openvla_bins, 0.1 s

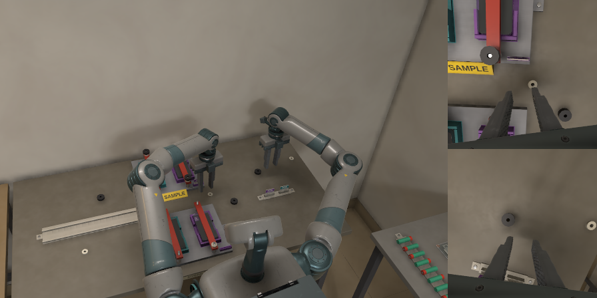R 211 67 1947, -6 76 64, 88 -27 39, 37. L -77 161 1828, -5 76 64, 86 -29 42, 38. Base. Camera 1379, 5 -76 -65

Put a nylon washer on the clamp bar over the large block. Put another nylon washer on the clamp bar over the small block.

141 121 140 127 127 126 75 129 132 132 128 127 127 75 128 128 128
